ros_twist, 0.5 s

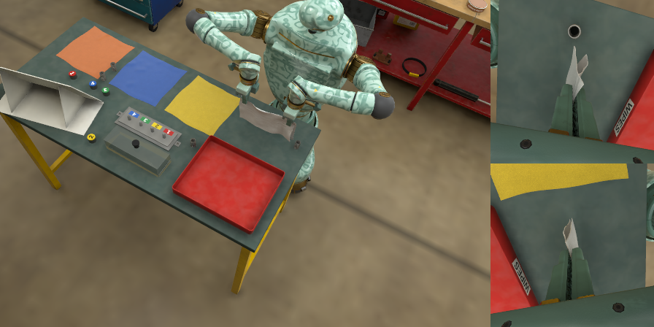R 417 -116 1018, -1 0 -100, -100 -3 1, 2. L 411 89 1009, -2 0 -100, 100 4 -2, 3. Base. Camera 1400 309 2271, -49 -19 -85, -49 87 9

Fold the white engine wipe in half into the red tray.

right_twist: {linear: {x: 0.040, y: -0.001, z: 0.016}, angular: {x: 0.00, y: -0.06, z: -0.02}}
right_gripper: {position: 0.000}
left_twist: {linear: {x: 0.042, y: 0.002, z: 0.013}, angular: {x: 0.00, y: -0.06, z: 0.00}}
left_gripper: {position: 0.005}
cmd_vel: {linear: {x: 0.000, y: 0.000}, angular: {z: 0.000}}
